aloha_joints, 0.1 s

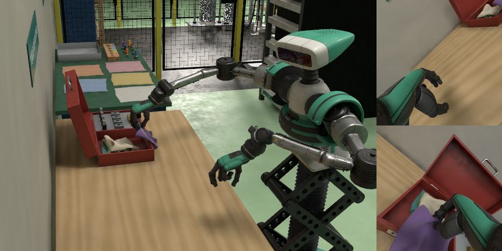R joints 100 58 -100 79 -112 41 -146, 677 -348 111, 15 -1 -99, 99 0 15, 1, tips 14 31 124, 24 46 124, 6 47 125, -10 43 56, -22 42 51. L joints 67 80 -59 133 57 -62 47, 468 228 139, 9 -3 -100, -98 19 -9, 49, tips 15 -15 124, 24 -79 125, 6 -79 125, -10 -40 66, -21 -39 60. Torso joints 232. Base. Camera 961 1474 951, -25 -88 -41, -96 26 2
[1.169, 1.394, -1.031, 2.314, 1.000, -1.081, 0.822, 0.52, 0.015, -0.015, 0.124, 0.024, -0.079, 0.125, 0.006, -0.079, 0.125, -0.010, -0.040, 0.066, -0.021, -0.039, 0.060, 1.741, 1.006, -1.737, 1.385, -1.952, 0.720, -2.551, 0.01, 0.014, 0.031, 0.124, 0.024, 0.046, 0.124, 0.006, 0.047, 0.125, -0.010, 0.043, 0.056, -0.022, 0.042, 0.051, 0.232, 0.000, 0.000, 0.000]

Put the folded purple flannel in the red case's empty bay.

[1.170, 1.395, -1.030, 2.315, 1.001, -1.081, 0.822, 0.51, 0.015, -0.014, 0.125, 0.024, -0.080, 0.125, 0.006, -0.079, 0.125, -0.010, -0.041, 0.066, -0.021, -0.039, 0.059, 1.698, 0.936, -1.729, 1.276, -2.007, 0.615, -2.527, 0.00, 0.019, 0.065, 0.109, 0.018, 0.031, 0.116, 0.004, 0.031, 0.114, -0.011, 0.043, 0.056, -0.021, 0.042, 0.051, 0.232, 0.000, 0.000, 0.000]
